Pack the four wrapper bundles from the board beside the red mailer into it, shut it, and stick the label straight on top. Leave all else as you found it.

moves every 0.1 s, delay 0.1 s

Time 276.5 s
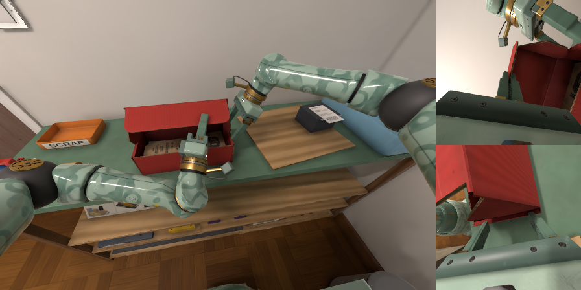C546 R512593356454589492482500598084e590540311 L492566341516460590493591541002e414567288 E490546

hold
hold
hold
L499503501499499499510
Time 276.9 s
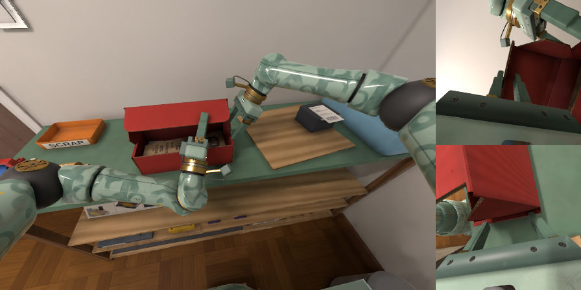C546 R512593356454589492482500598084e590540311 L492566342517454587492587548022e415567288 E490546

L499508504492500498500
L499513506484500497509
L499515505480500497500
L500514501480500497503e496498499
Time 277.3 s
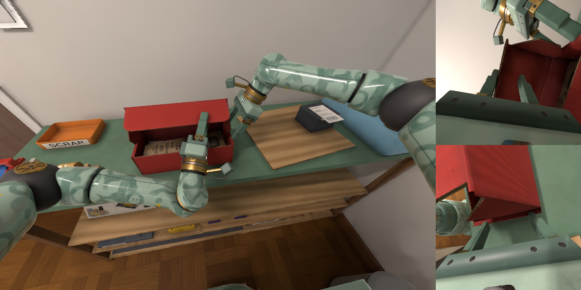C546 R512593356454589492482500598084e590540311 L492570343515467593494594535042e414568288 E490546

L501512500480500496500
L503510500479500496500
L504509499479501497500
L505508499479501497500e500496501
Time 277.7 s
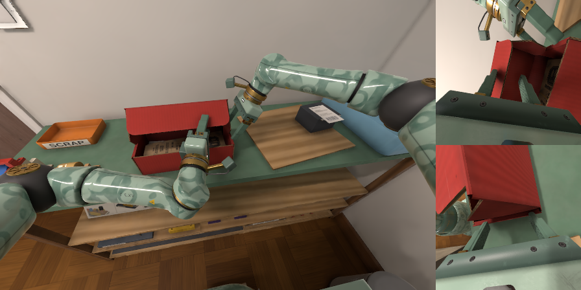C546 R513593356455589492482500598084e590540312 L492574343514493599499600507047e413569287 E490546

L505508498479501497500e501496502
L505507497479501497500e502497502
L503507497479500497500e502497502
L502507497479500496500e502495502
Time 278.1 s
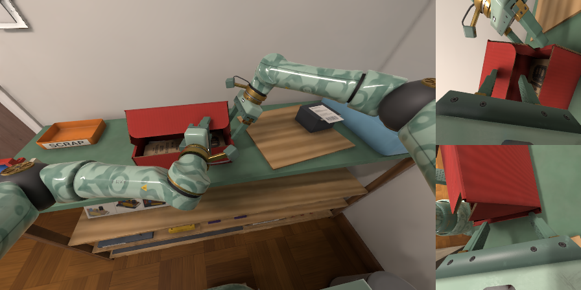C546 R513593356455589492482500598084e590540312 L493576341514521597504598478046e413568288 E490546

L502508496479501496500
L502508496479501497500
L502508495480501497500
L503508493480501496500
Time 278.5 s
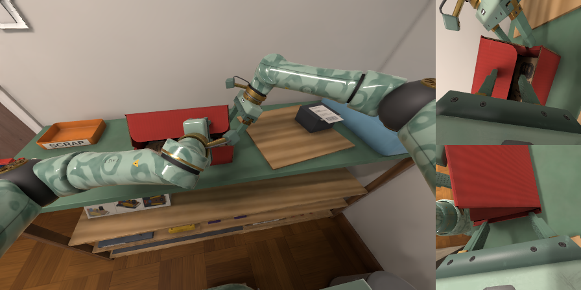C546 R512593356455589492482500598084e590540312 L494579339516544588508589454046e414566288 E490546

L503509493479501496500
L503510493479501497500
L503512493482500497500
L503514493485500498500
